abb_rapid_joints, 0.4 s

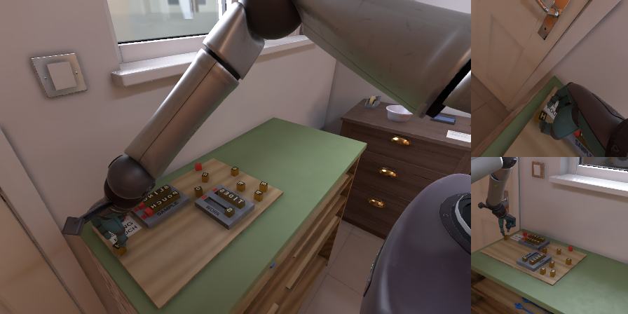R joints 2 74 40 86 59 -30 -86, 609 264 917, 1 0 -100, 94 33 1, 20, tips 15 22 124, 15 71 126, 6 44 74, -10 40 66, -21 39 59. Torso joints 860. Base. Camera 140 307 1361, 63 -57 -52, -68 -73 -2
MoveAbsJ [1.6,73.8,40.1,85.6,58.7,-30.3,-85.7], vmax, fine, tool0;
g_MoveTo 19.9;
Set_thumb [15.5,22.4,124.2];
Set_index [15.3,71.0,125.7];
Set_middle [6.4,43.7,74.1];
Set_ring [-9.6,40.3,65.7];
Set_little [-21.3,39.0,59.5];
Set_torso [860.1];
Set_base [0.0,0.0,0.0];

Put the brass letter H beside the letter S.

MoveAbsJ [1.7,74.3,40.1,85.4,57.8,-30.4,-85.0], vmax, fine, tool0;
g_MoveTo 19.7;
Set_thumb [15.6,22.3,124.3];
Set_index [15.2,70.9,125.7];
Set_middle [6.4,43.9,73.6];
Set_ring [-9.6,40.3,65.8];
Set_little [-21.1,39.0,59.5];
Set_base [0.1,0.0,0.0];
